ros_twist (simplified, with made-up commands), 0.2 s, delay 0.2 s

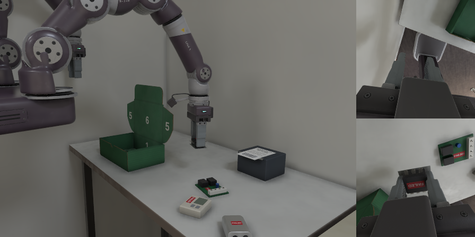R 472 -335 120, 0 0 -100, -51 -86 0, 39. L 346 236 324, -1 1 -100, -1 -100 -1, 39. Base. Camera -230 -904 375, 71 67 -19, 69 -73 0

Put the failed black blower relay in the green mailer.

right_twist: {linear: {x: -0.141, y: 0.132, z: 0.006}, angular: {x: 0.00, y: 0.00, z: 0.20}}
right_gripper: {position: 0.029}
left_twist: {linear: {x: -0.002, y: 0.005, z: 0.000}, angular: {x: 0.00, y: 0.00, z: 0.00}}
left_gripper: {position: 0.039}
cmd_vel: {linear: {x: -0.001, y: 0.002}, angular: {z: 0.00}}
